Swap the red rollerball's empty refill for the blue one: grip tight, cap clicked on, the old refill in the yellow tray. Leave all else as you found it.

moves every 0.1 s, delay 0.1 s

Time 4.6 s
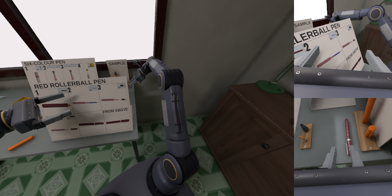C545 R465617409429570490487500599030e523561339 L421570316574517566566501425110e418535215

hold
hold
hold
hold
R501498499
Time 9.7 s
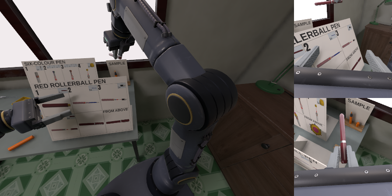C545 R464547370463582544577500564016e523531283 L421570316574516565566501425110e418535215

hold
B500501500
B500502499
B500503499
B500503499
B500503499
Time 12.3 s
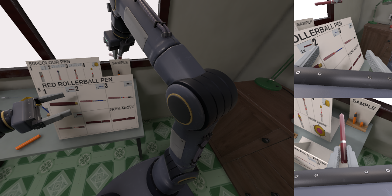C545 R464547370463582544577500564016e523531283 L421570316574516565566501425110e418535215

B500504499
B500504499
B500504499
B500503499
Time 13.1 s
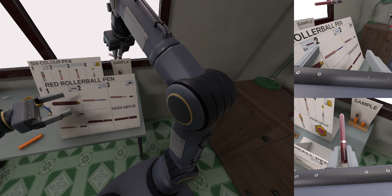C545 R464547370463582544577500564016e523531283 L421570316574516565566501425110e418535215

hold
hold
B500501500
hold
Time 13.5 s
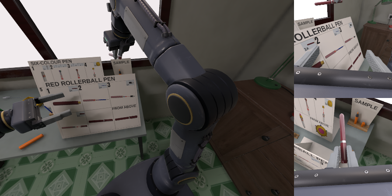C545 R464547370463582544576500564016e523531283 L421570316574516565566501425110e418535215

hold
hold
B500501500
hold
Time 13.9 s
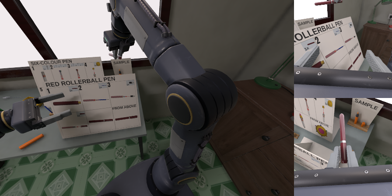C545 R464547370463582544577500564016e523531283 L421570316574516565566501425110e418535215

B500502499
B500503499
B501503499
B501503499
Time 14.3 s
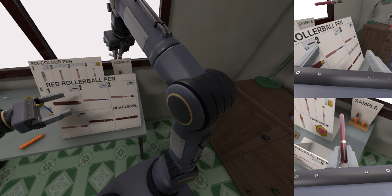C545 R464547370463582544577500564016e523531283 L421570316574516565566501425110e418535215

B500504499
B500504499
B500504499
B500504499
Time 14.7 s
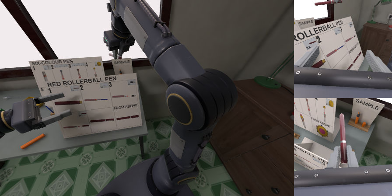C545 R464547370463582544576500564016e523531283 L421570316574516565566501425110e418535215

B500505499
B500505498
B500505498
B501505498
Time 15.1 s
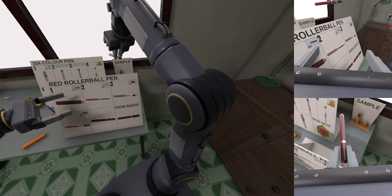C545 R464547370463582544577500564016e523531283 L421570316574516565566501425110e418535215

B501505499
B500506499
B500506498
B500506498
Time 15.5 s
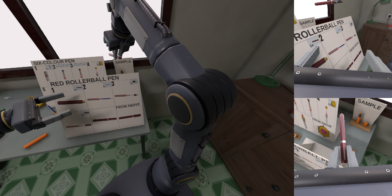C545 R464547370463582544577500564016e523531283 L421570316574517565566501425110e418535215

B500505499
B500505499
B501505498
B501505498
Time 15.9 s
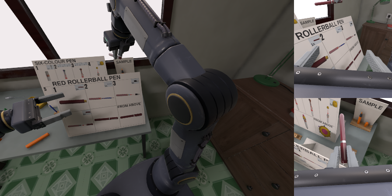C545 R464547370463582544577500564016e523531283 L421570316574516565566501425110e418535215

B500505499
B500505499
B500505499
B500504498
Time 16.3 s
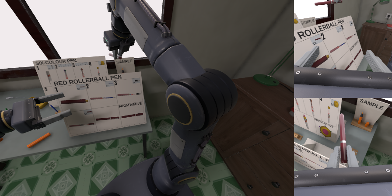C545 R464547370463582544576500564016e523531283 L421570316574516565566501425110e418535215

B500504499
B500503499
B500503499
B501503499
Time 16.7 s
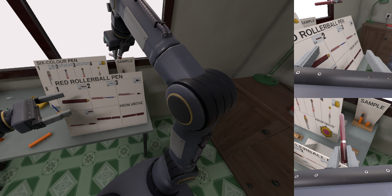C545 R464547370463582544577500564016e523531283 L421570316574516565566501425110e418535215

hold
B500502499
hold
B500501500
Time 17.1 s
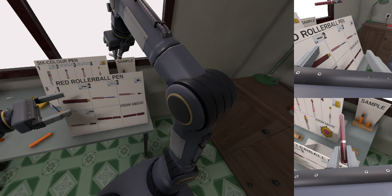C545 R464547370463582544577500564016e523531283 L421570316574517565566501425110e418535215

hold
hold
B500501500
hold
